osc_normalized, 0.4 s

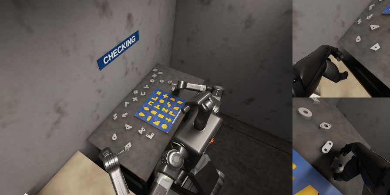R 393 -488 883, 0 0 -100, 38 -93 0, 68, tips 15 5 124, 24 88 126, 6 89 125, -10 40 66, -22 39 59. L 331 419 1067, 0 0 -100, -98 18 0, 44, tips 15 -17 124, 24 -76 125, 7 -76 125, -10 -40 66, -21 -39 59. Base. Camera -86 518 2050, 44 -48 -76, -75 -66 -3

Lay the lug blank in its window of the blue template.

[0.000, -0.003, -0.062, 0.000, 0.000, 0.000, -0.41, 0.000, 0.000, 0.000, 0.000, 0.000, 0.000, 0.000, 0.000, 0.000, 0.000, 0.000, 0.000, 0.000, 0.000, 0.000, 0.000, 0.000, 0.000, 0.000, 0.000, 0.000, 0.10, 0.000, 0.000, 0.000, 0.000, 0.000, 0.000, 0.000, 0.000, 0.000, 0.000, 0.000, 0.000, 0.000, 0.000, 0.000, 0.000, 0.000, 0.000]
